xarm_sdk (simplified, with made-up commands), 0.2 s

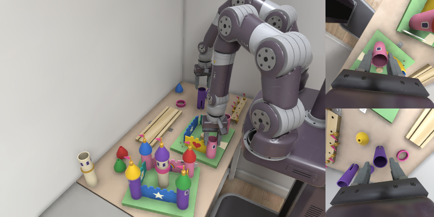R 449 -273 145, 1 0 -100, 78 63 1, 55. L 259 63 103, -1 1 -100, 89 46 0, 42. Base. Camera 62 745 784, 44 -68 -59, -85 -52 -3
right.set_servo_cartesian([449.1, -273.1, 145.4, 179.7, 0.4, 128.8])
right.set_gripper_position(494)
left.set_servo_cartesian([258.8, 63.3, 103.0, -179.9, -0.7, 117.7])
left.set_gripper_position(380)
base.move(0.0, 0.0, 0.0)

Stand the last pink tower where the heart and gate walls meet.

right.set_servo_cartesian([448.8, -273.0, 141.9, 179.7, 0.4, 128.8])
left.set_servo_cartesian([259.1, 63.4, 103.0, -179.9, -0.7, 117.7])
left.set_gripper_position(363)
base.move(0.1, 0.0, 0.0)
